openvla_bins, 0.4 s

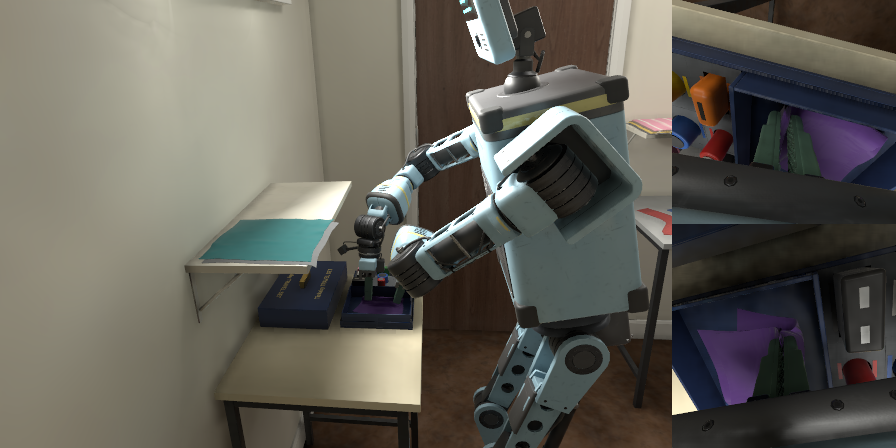R 97 213 1463, -1 98 19, 18 -18 97, 3. L 182 216 1443, -19 83 52, -21 48 -85, 9. Base. Camera 751, -8 -93 -35

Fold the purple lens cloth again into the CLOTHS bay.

128 128 128 128 128 127 34 128 128 128 128 128 127 47 128 128 128
